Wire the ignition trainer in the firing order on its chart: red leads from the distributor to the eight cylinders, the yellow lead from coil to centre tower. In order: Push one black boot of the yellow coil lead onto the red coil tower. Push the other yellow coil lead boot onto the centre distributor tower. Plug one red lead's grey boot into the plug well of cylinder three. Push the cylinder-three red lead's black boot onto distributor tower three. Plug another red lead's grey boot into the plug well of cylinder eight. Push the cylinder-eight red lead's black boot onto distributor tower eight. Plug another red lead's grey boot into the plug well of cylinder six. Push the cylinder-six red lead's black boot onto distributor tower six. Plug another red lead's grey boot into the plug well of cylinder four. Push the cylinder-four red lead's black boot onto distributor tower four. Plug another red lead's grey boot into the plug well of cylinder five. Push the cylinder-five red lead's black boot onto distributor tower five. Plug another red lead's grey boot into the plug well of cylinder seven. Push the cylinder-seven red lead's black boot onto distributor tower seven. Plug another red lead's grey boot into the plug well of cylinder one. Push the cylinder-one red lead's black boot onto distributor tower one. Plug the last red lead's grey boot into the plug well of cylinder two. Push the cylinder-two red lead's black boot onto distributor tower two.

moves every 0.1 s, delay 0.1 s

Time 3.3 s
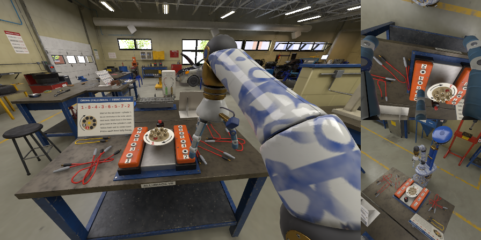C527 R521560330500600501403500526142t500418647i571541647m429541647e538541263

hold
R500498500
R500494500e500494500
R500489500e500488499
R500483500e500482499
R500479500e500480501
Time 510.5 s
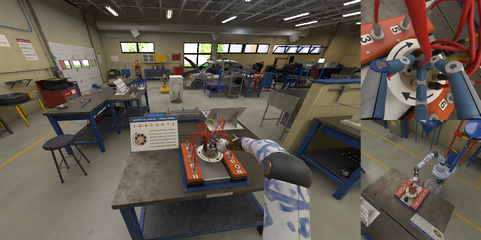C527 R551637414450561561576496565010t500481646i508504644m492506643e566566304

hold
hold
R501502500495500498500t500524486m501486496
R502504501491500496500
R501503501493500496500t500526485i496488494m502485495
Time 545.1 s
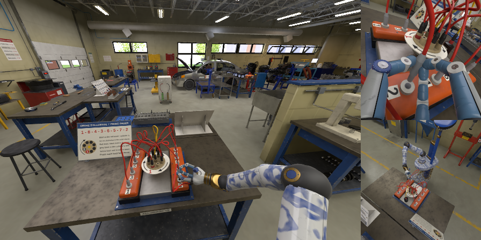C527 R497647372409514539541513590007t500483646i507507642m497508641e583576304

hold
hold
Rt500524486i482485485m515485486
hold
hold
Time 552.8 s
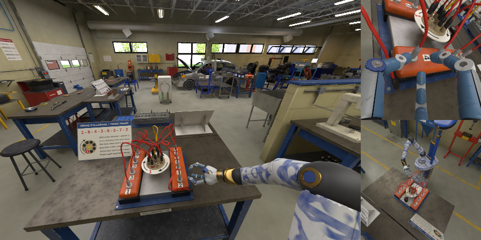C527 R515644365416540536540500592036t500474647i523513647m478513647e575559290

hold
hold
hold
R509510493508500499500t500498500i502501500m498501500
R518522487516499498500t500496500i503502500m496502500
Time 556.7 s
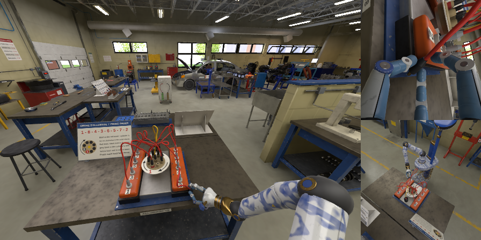C527 R514670360422527556534442574021t500486646i520512645m487510646e595583300

R501503500t500523486i472483482
Rt500520488m523479481
Rm516479484
R502505500m508481490
hold
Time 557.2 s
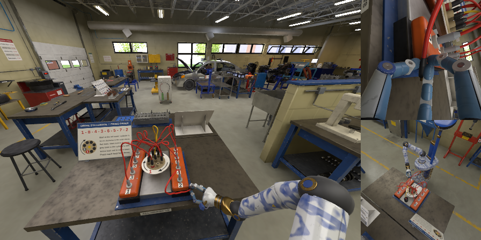C527 R514669360422526556534442574012t500492643i518511645m506512637e595583300

hold
Rt500519488i472484481m506481491
hold
hold
R501503499t500510495i485491493m505492496
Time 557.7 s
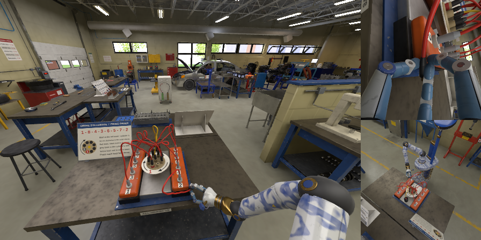C527 R514669360422526557534442574013t500492644i518510645m507512637e595583300

R500502499t500499500i499500500m500499500
R500501500i501500500m499500500
R499500500t500498499i501501499m498500500
R499500501501502500500t500499499i502501500m498500500
R501500501502504501500t500499499i503501500m497500500
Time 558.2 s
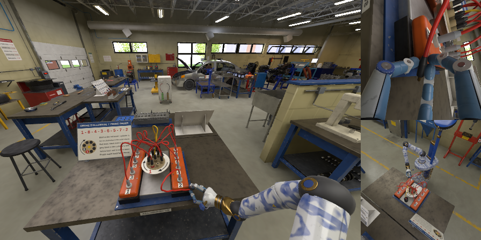C527 R515669360422527556534442574017t500488645i519511645m506514637e594582299

R502500502502504501500t500490501i508504501m485502505
R502501502502505501500t500487501m476500508
R502501502502505502500t500487502i504503501m474500508
R502501502502505502500t500495501i500500501m485499505
Rt500500501i498499501m494499502
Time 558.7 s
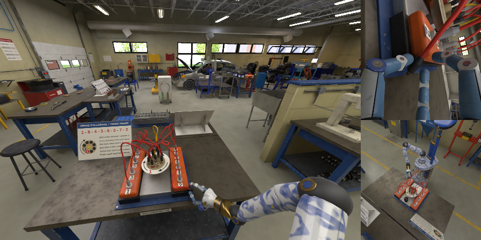C527 R516670361426522564542441569037t500474646i526515646m482514645e596586300

Ri496498501
Ri496498500
hold
hold
hold
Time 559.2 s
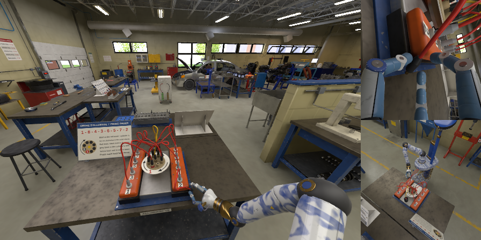C527 R516670361427522565543440568034t500475647i522513647m479513646e596586300

hold
hold
Rt500506500i495497500m504497500
Rt500511500i490494500m508494500
Rt500512500i490494500m509494500
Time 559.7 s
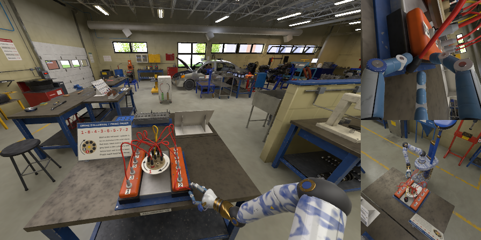C527 R516670361427522565543441568030t500477647i520512647m480512646e596586300

Rt500503498i498499498m501499499
Rt500508497i491495496m509495496
Rt500508497i491495496m509494496
Ri492495497
R501501500m505495498
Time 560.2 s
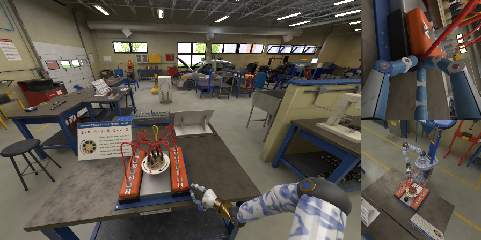C527 R516670361427522565543440568010t500486646i510507645m489508645e596586300

hold
hold
Ri496496498
R500501500
hold
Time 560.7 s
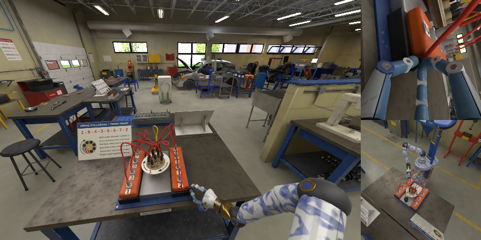C527 R516670361427522565543440568009t500486647i509507645m491508645e596586300

hold
hold
hold
R506498497
R512497494e508496489
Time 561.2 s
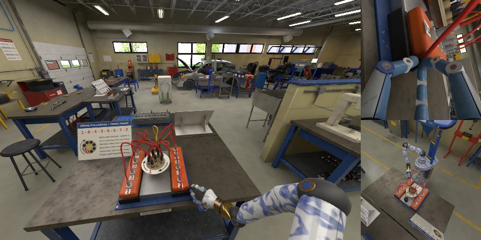C527 R517670361427522565543441568005t500489646i508505644m491506644e597586300

R514494493498501501500t500504498m503497498
R512490494495501501500t500503499i497498499
R508484496491501501500t500497502i504502503m497502503
R506479497487502502500t500501500i499500500m501500500
R505476498484503503500t500506497i492496496m508496496
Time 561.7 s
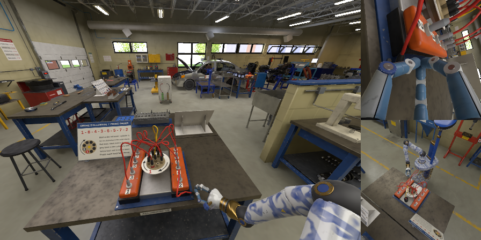C527 R522664358428529564546450574004t500490646i508504645m491505645e595575291

R505476499483503503500t500498501i502502501m499501501
R505476499484503503500i504502502
R504481499487502502500
R502490500m498501501
hold
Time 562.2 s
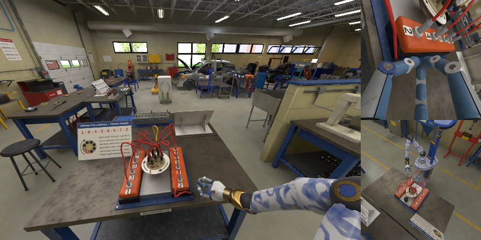C527 R525655357430541558551471581007t500488646i510506646m490506646e586560282

hold
hold
R500500500500500500500
R500501500t500497500i503502500m497502500
R500506499502499499500t500491500i508505500m492504500
R501512497504497497500t500486500i512507500m488507500
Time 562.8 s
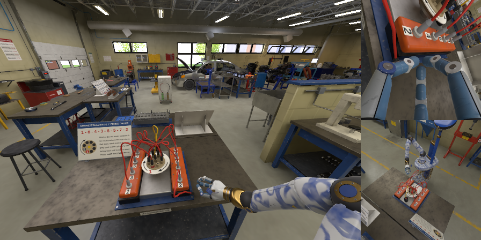C527 R525655357430541558550470581011t500487647i511507646m489507646e587561282

R501515497504497497500t500486500i513507500m487507500
R501515497504497497500m491505501
R501515496505497496500
R501515496505497496500
R501515497504497497500
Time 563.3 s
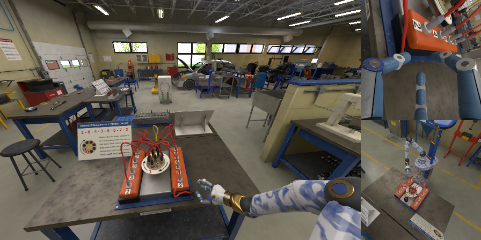C527 R525663355429540558544461581041t500471647i525514646m475514647e591567287

R501515497504497497500
R502515497504497496500
R501514497504497496500
R501514497505496497500
R501514496504497497500
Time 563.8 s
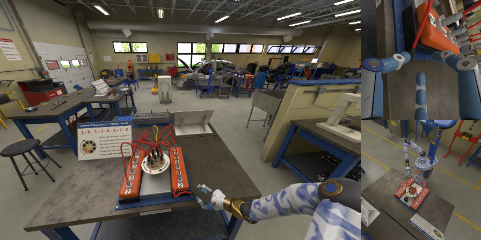C527 R526670354428539557537452580042t500471647i525514646m475514647e595574291

R501509498502498498500
hold
hold
hold
hold
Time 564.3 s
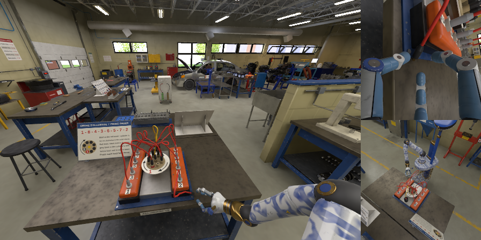C527 R526674353427539556534449579042t500471647i525514646m475514647e596576292

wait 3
R496502503500503502500t500504500i496498501m504498500
R490505507500505504500e506514508
R487506508500506504500t500504500i496498500
R488505508501506504500t500506498i493496497m508495497
R490504507501504503500t500501500i499500500m500500499
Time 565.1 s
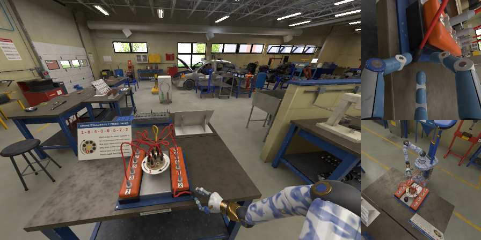C527 R522675356429536561541450576034t500475646i522512647m479512647e597582296

R491504506500502502500m499501500
R492504506
R493504505
R494503505
R495503505
